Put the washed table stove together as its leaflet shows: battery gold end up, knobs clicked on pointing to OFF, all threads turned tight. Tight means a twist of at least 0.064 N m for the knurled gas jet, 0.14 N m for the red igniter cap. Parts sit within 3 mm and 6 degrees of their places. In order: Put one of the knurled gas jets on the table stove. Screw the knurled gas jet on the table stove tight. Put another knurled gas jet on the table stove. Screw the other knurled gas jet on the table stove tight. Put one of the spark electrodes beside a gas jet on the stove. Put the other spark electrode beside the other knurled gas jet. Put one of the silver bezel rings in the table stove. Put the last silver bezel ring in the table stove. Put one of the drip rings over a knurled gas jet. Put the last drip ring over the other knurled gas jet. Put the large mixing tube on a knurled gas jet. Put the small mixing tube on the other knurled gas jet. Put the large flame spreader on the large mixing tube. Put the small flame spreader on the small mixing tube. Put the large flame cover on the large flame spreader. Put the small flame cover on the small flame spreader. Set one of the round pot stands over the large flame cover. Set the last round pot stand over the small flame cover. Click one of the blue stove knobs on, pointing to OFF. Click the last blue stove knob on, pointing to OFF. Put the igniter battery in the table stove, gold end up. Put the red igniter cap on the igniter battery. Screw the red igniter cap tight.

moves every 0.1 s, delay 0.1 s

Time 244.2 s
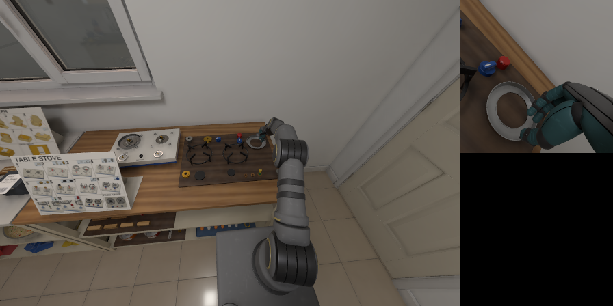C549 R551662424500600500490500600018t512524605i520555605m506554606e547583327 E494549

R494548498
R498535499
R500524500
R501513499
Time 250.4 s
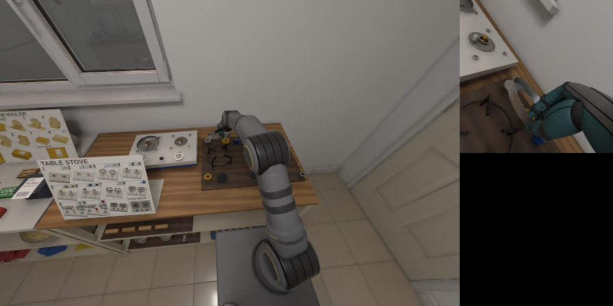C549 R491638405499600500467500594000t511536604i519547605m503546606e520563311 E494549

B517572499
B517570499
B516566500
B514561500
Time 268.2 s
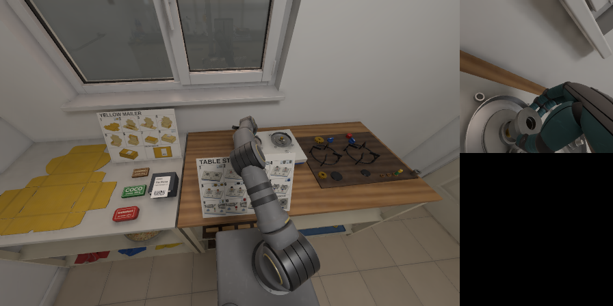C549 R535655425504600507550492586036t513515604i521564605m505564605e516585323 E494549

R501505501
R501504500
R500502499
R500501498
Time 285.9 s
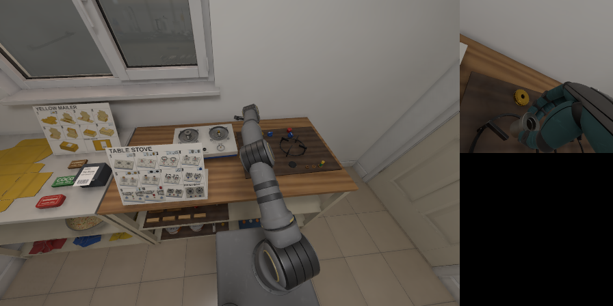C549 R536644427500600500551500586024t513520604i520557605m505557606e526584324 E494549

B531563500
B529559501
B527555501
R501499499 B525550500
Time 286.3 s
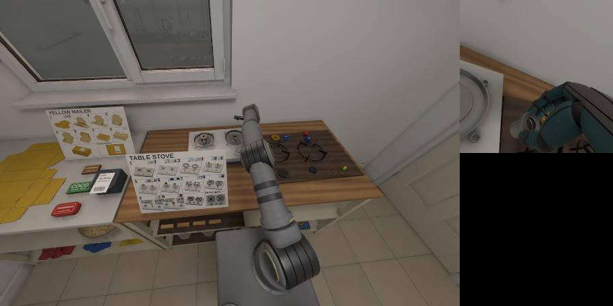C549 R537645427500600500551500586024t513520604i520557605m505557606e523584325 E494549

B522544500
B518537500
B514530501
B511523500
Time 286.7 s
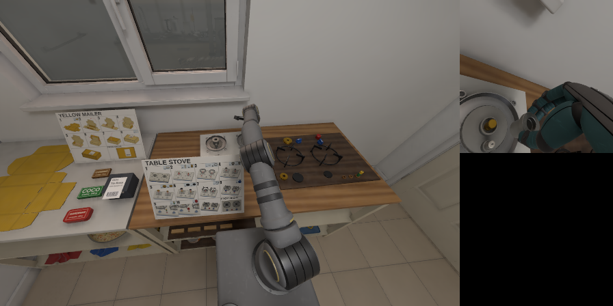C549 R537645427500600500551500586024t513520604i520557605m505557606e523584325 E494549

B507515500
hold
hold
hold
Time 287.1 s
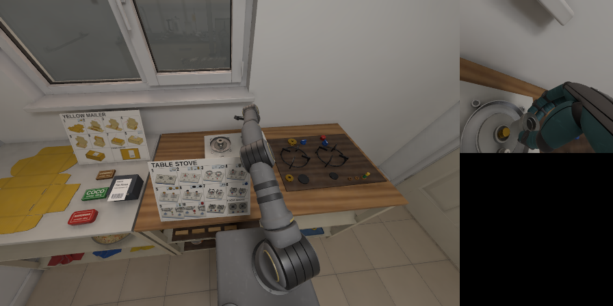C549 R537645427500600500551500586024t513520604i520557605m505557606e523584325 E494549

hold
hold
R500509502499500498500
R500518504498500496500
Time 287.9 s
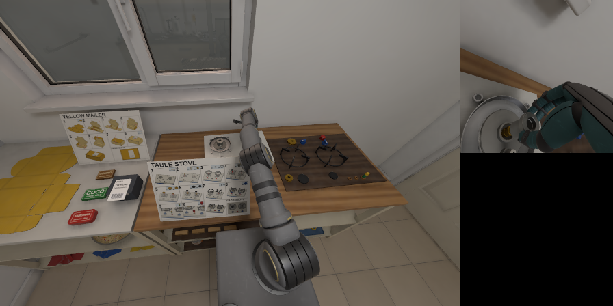C549 R536652428504600497551500586024t513520604i520557605m505557606e523591328 E494549

hold
hold
R501500499501500499500
R501501499502500499500
R500502499504500498500
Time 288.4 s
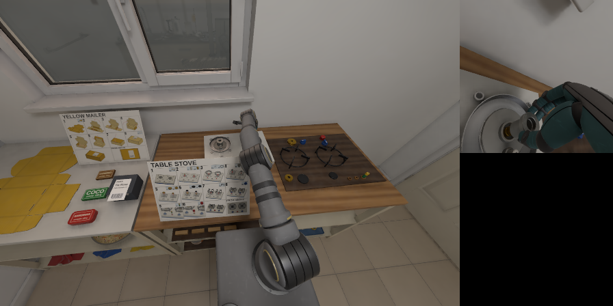C549 R537653428504600498551500586024t513520604i520557605m505557606e523592328 E494549

R499502498504500498500
R499502498505500497500
R500502498504500497500t501524492i499488497m499487494
R500505499504500498500
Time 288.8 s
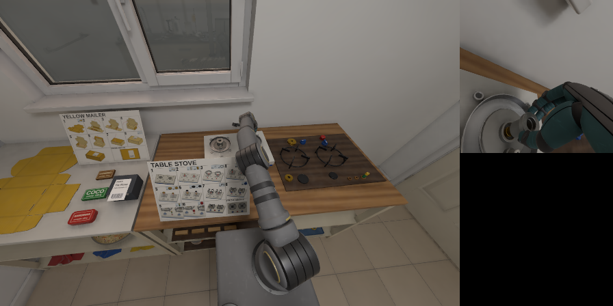C549 R536654428506600502551495586024t513520604i520557605m505557606e520590327 E494549

R501507499
R501509500
R501508500
R501506501
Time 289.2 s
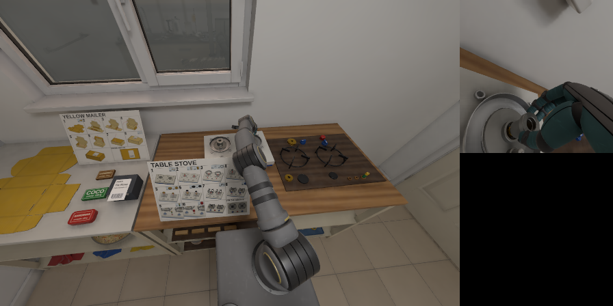C549 R536656428508600505551491586024t513520604i520556605m504557605e518590326 E494549

R501504500
hold
R500500498
R499500497
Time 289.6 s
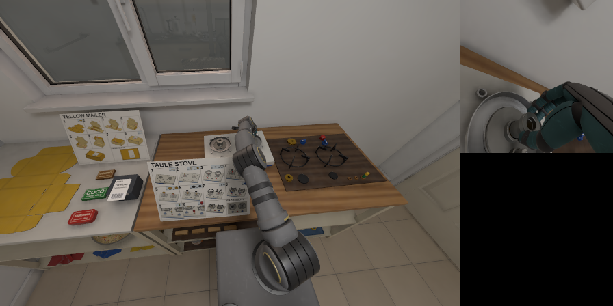C549 R536658428508600505551491586024t513520604i520556605m504557605e518591326 E494549

R499500497
R500500498498500501500
R500500500496500502500
R501501502495500503500
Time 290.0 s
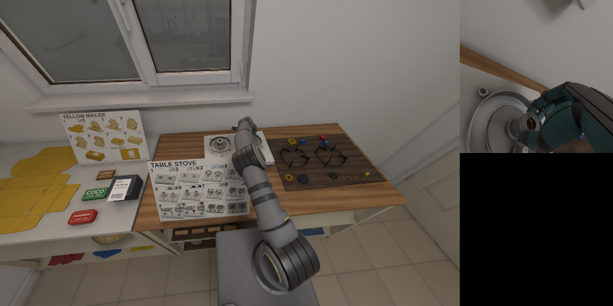C549 R536658427508600505551492586024t513520604i521556605m504557605e517590326 E494549

R502501502494500503500
R502501502495500503500
R502500502
R502500501498500501500
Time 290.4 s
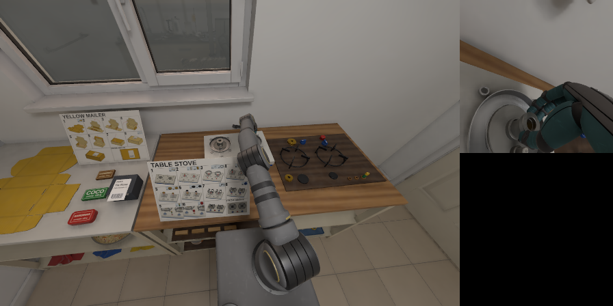C549 R536658428505600499551498586024t512520604i521556605m504557605e521593328 E494549

hold
hold
hold
R501502500
R501503501
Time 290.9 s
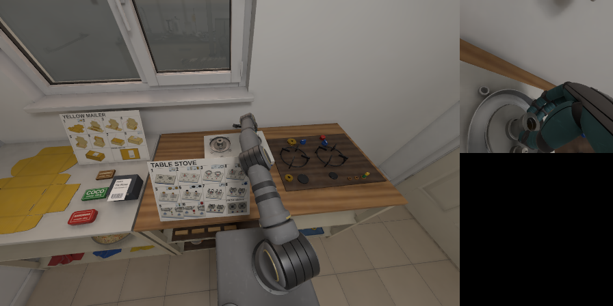C549 R537658428504600497551500586024t512520604i521556605m504557605e523594329 E494549

R501505501
R501504500
Ri498487496
hold
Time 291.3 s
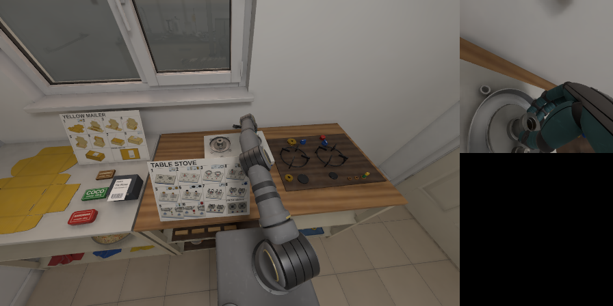C549 R537660428504600497551500586024t512520604i521556605m504557605e523595329 E494549

hold
Rt501512497i499494498m501493498
Rt501500500i499500500m500499500
Rt500499500i500501500m500501500
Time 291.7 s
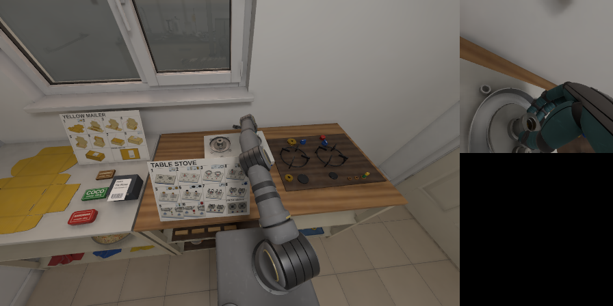C549 R537660428504600497551500586025t512519604i521556605m505557605e523595329 E494549

Rt500499500i500502500m499502500
Rt500499500i500502500m500502500
Rt500498500i500503500m500503500
Rt500493500i500508500m500508500
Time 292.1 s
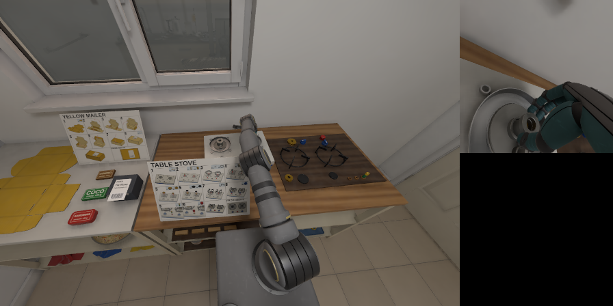C549 R537660428504600497551500586030t513517605i521559605m504559606e523595329 E494549

Rt500495500m500506500
Rm501504500
hold
Ri499500500
hold
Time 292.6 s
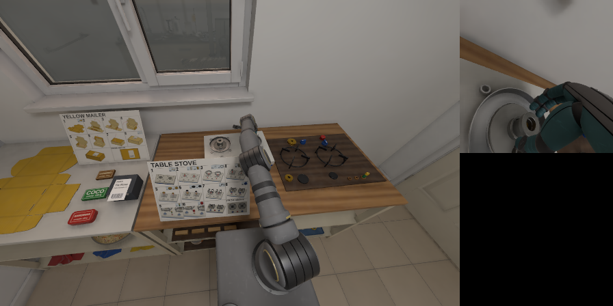C549 R537660428504600497551500586041t513512605i521566606m505566606e523595329 E494549

R501495500
R501488500t500501500
R500481501501497501500t500495500i500505500m500506500
R499479502502493502500t500490500i500511500m500511500
R499481503503489502500t500485500i500515500m500515500
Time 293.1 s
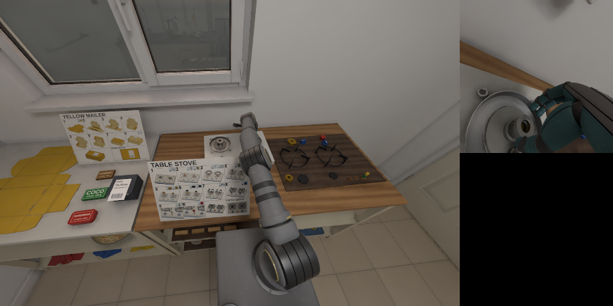C549 R537657428504600498550500586043t513512605i520567606m505567606e523593329 E494549

R499486503503486502500t500489500
R499490503502487502500
R499494502502490502500
R500496501501494501500
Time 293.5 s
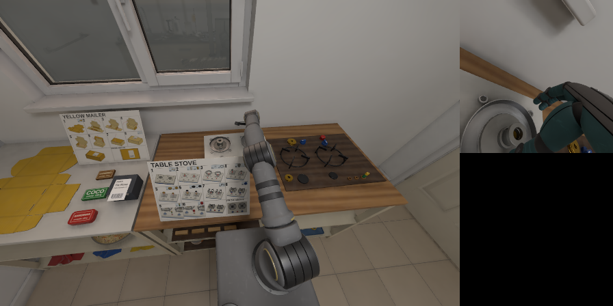C549 R536652430502600501536498593071t512497605i520581606m505581606e525587327 E494549

R500498501501497501500
R501499500
hold
hold
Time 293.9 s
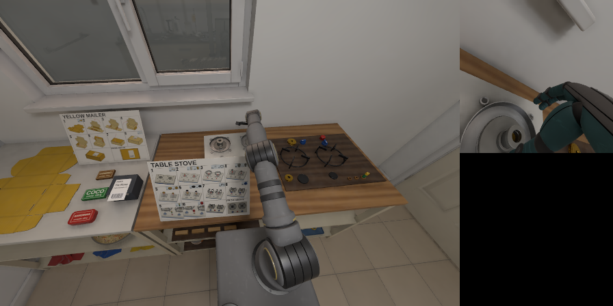C549 R536651430501600502533497594072t512497605i520581606m505581606e527586327 E494549

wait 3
B500494500
B500484500
B500471500
B500459499
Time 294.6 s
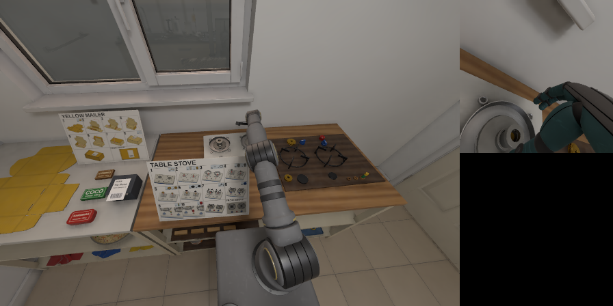C549 R536651430501600503533497594072t512497605i520581606m505581606e528586327 E494549

B501448499
B501440499
B501434499
B500430499
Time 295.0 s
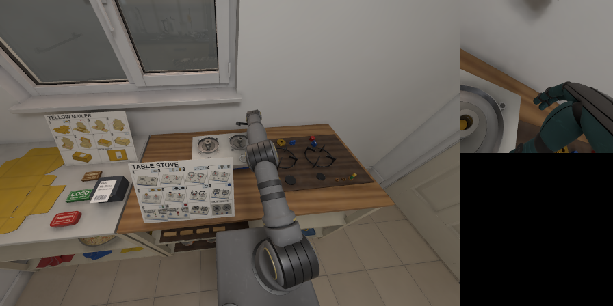C549 R536651430501600502533497594072t512497605i520581606m505581606e527586327 E494549

B500429499
B501430500
B501433500
B501438499
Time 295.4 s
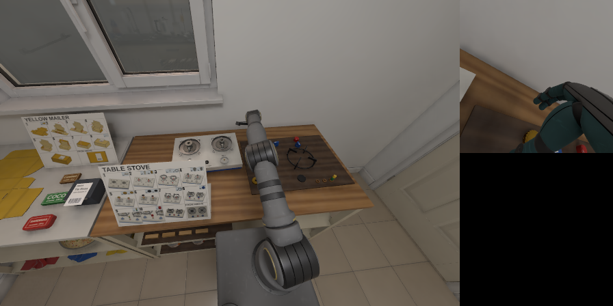C549 R536651430500600502533498594072t512497605i520581606m505581606e530586327 E494549

B500447499
B500457499
B500468500
B500479500
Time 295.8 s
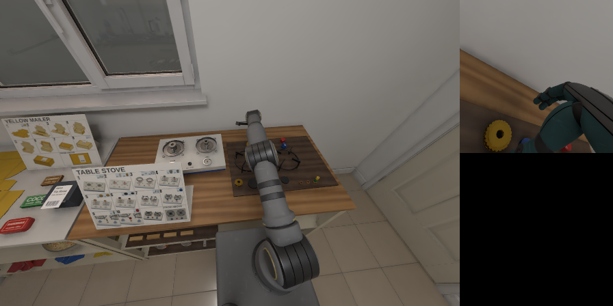C549 R536651430500600502533498595072t512497605i520581606m505581606e526586327 E494549

hold
hold
hold
hold
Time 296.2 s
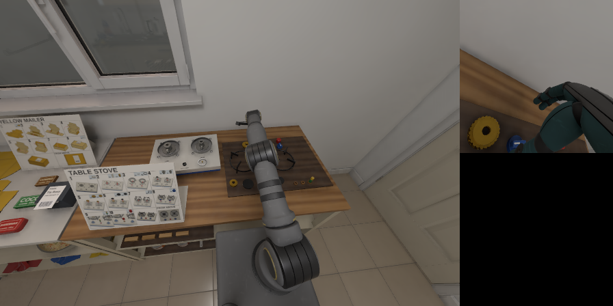C549 R536651430500600502533498595072t512497605i520581606m505581606e526586327 E494549

hold
R498507501
R494516503
R490531505
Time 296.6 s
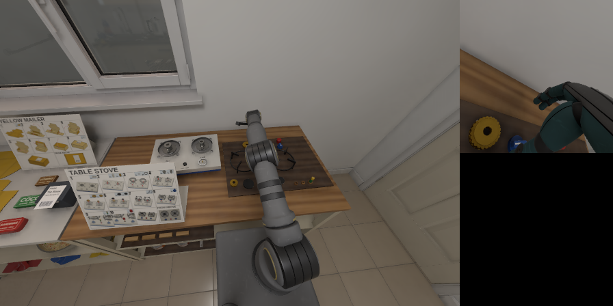C549 R536651430501600502533497594072t512497605i520581606m505581606e526586327 E494549

R489543506
R490551505
R493552504
R496545502
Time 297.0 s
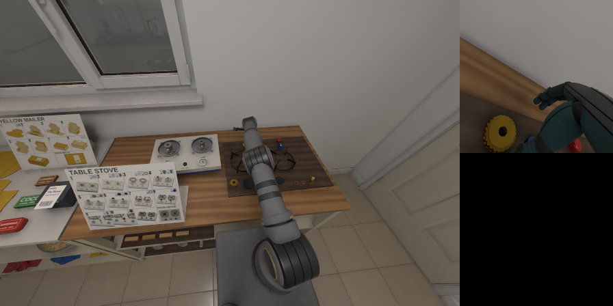C549 R533662432501600502533498594072t512497605i520581606m505581606e526596330 E494549

R499536501
R500525500
R501517500
hold
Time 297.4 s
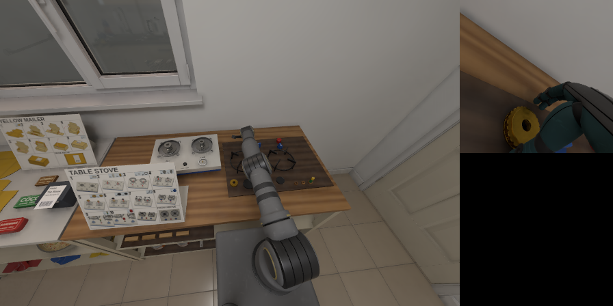C549 R531677432501600502533498594072t512497605i520581606m505581606e526606331 E494549

R500503500
hold
hold
hold
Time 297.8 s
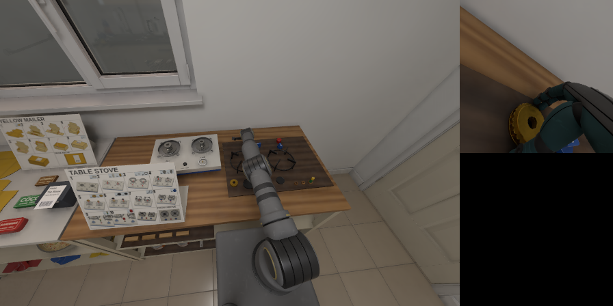C549 R531680432501600502533498594072t512497605i520581606m505581606e527608331 E494549

Rt500502500i500498500m500498500
Rt500504500i500496500m500496500
Rt500504500m500496500
Rt500504500i500496500m500496500
Rt500504500i500496500m500495500
Rt500504500i500496500
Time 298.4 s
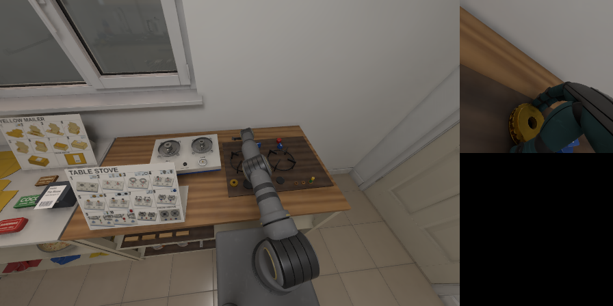C549 R531680432501600502533498594064t513501605i520577606m505577606e526608331 E494549

Ri500496500m500495500
Rt500504500i500496500m500495500
Ri500496500m500495500
Rt500499500i500496500m500500499
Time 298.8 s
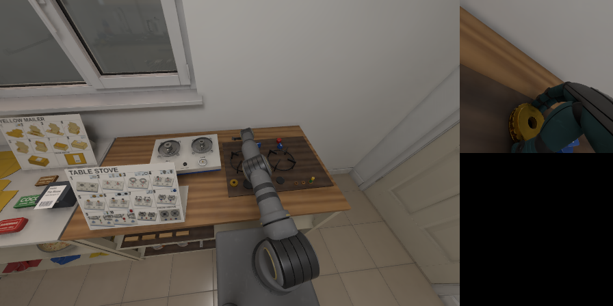C549 R531680432501600502533497594054t513505605i520572606m505571606e526608331 E494549

Rt500504500i500499500m500497499
Rt501515500i500495500m500493499
Rt501525497i499491499m500489498
Rt501526497i499489499m500488498
Rt501525496i499488499m500487498
Rt501525496m500486497
Ri499488499
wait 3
R501491500
R501481500
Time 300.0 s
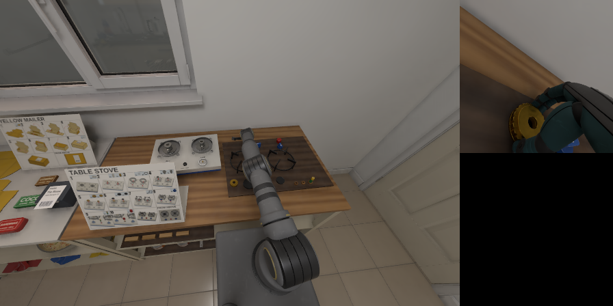C549 R531680432501600502533498594051t513507605i520570605m506571605e527608331 E494549

R501464500500499500500
R501451499
R503443496
R506442493500499500500
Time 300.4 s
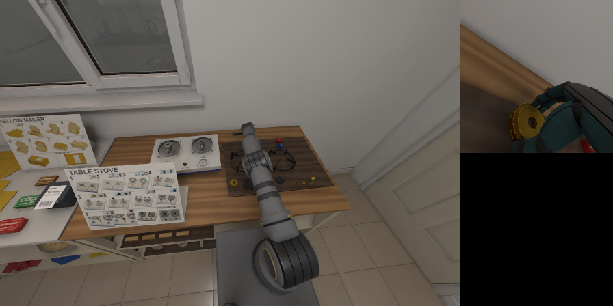C549 R531668432501600502532498595051t513507605i520570605m506571605e526601330 E494549

R511448488
R515457484500499500500
R516472483499499500500
R513484485
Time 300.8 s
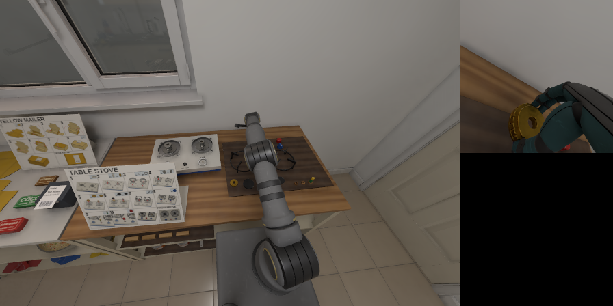C549 R535652428500600503531497595051t513507605i520570605m506571605e526585327 E494549

R509494490
hold
hold
hold
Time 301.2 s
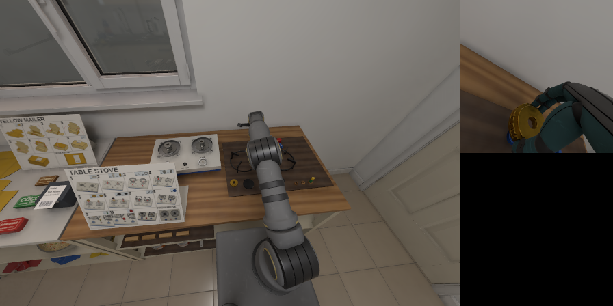C549 R537650425500600502530498595051t513507605i520570605m506571605e527579324 E494549

hold
B500504500
B500512500
B500522500
B499531500
B499540500
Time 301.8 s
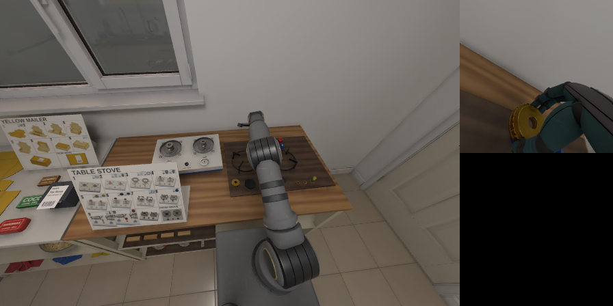C549 R537650425500600502530498595051t513507605i520570605m506571605e525579324 E494549

B499548501
B500555501
B499561501
B499567500
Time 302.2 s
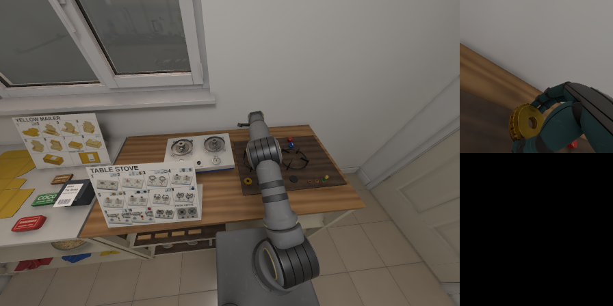C549 R537650425500600502530498595051t513507605i520570605m506571605e526579324 E494549

B499572500
B499575500
B499576501
B499577501
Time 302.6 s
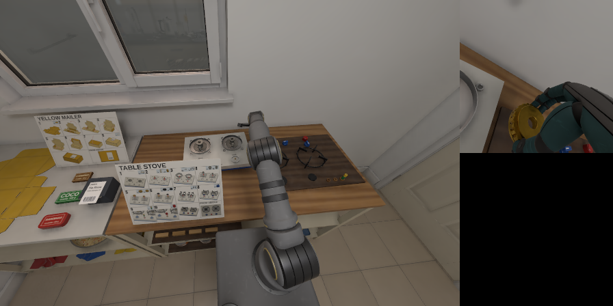C549 R537650425500600502530498595051t513507605i520570605m506571605e523579323 E494549

B499576501
R500499500 B499575500
B499571501
B499568501
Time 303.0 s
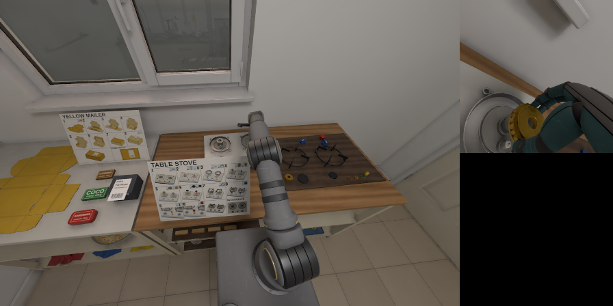C549 R538650425501600502530498595051t513507605i520570605m506571605e527579324 E494549

B499562501
B499556500
B499549500
B499541500
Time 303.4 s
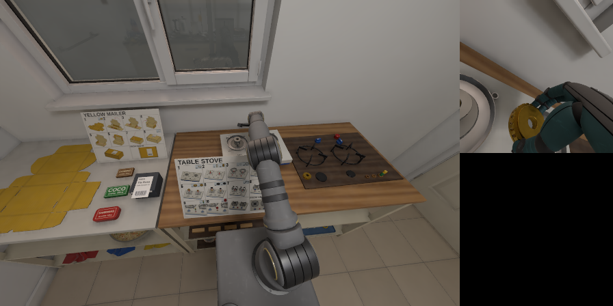C549 R538650425501600502530498595051t513507605i520570605m506571605e527579324 E494549

B500532500
B500523500
B500514500
hold
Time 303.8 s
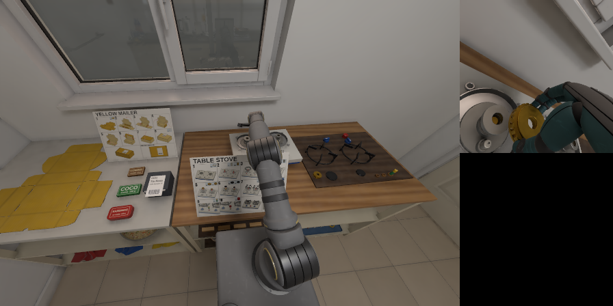C549 R538649425501600502530498595051t513507605i520570605m506571605e526579324 E494549

hold
hold
hold
hold
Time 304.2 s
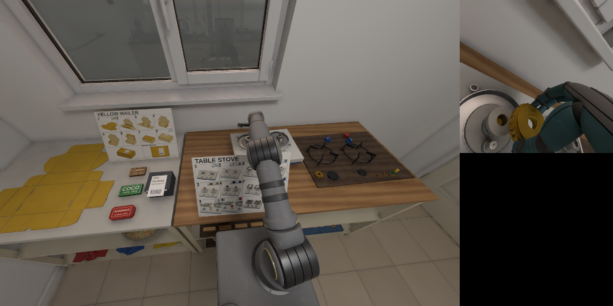C549 R537650425500600502530498595051t513507605i520570605m506571605e527579324 E494549

hold
hold
R494503503498500501500
R489507506495500502500
R485513508494500502500
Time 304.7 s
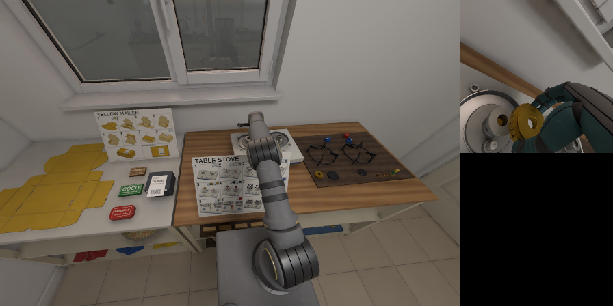C549 R537650425500600502530498595051t513507605i520570605m506571605e527579324 E494549

R487516507494500502500
R491515504
R496512502
R499508500
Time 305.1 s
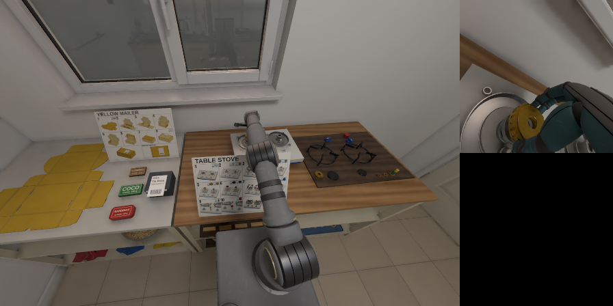C549 R532655427498600495530506595051t513507605i520570605m506571605e527588328 E494549

R500506500
hold
hold
R501500499
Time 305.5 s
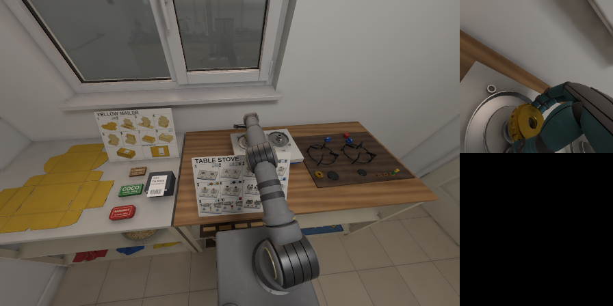C549 R532658428498600495530506595051t513507605i520570605m506571605e527589328 E494549

R500500498
R500500497
R499500496
R500500497503500499500
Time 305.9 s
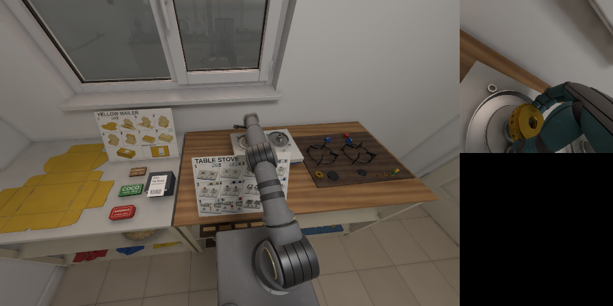C549 R532658427498600495530506595051t513507605i520570605m506571605e527589328 E494549

R500500497505500498500
R500500498506500498500
R501499499505500498500
hold
